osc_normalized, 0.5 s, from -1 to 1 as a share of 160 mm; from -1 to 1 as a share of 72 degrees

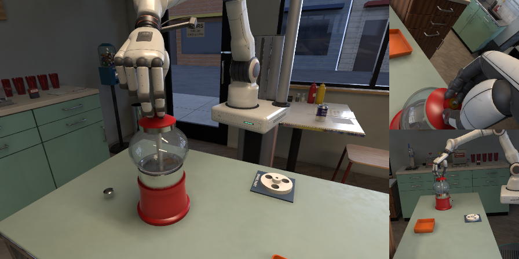R 699 105 303, 2 2 -100, 76 65 3, 18, tips 22 47 176, 34 85 178, 8 86 177, -14 57 86, -30 57 78. Base. Camera 1019 505 450, -70 -61 -38, -65 76 -1

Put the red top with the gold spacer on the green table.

[0.001, -0.001, 0.079, 0.000, 0.000, 0.000, 0.96, 0.000, 0.000, 0.000, 0.000, 0.000, 0.000, 0.003, -0.006, 0.001, 0.001, 0.008, -0.028, -0.007, 0.011, -0.027, 0.000, 0.000, 0.000]
